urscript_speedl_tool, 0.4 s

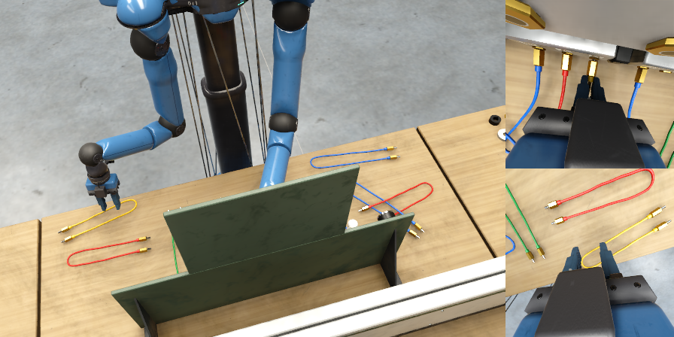R -563 1340 799, 2 97 -26, -100 0 -7, 37. L -1 1407 623, 9 93 -35, -97 0 -25, 9. Base. Camera 1473, -5 82 57, 100 6 0

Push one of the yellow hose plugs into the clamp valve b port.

speedl(in_tool([0.000, 0.000, 0.000, 0.00, 0.00, 0.00]), a=5) # right
rq_move(153) # right
speedl(in_tool([0.012, 0.000, 0.004, -0.01, 0.00, -0.02]), a=5) # left
rq_move(254) # left
set_base([0.000, 0.000, 0.000])
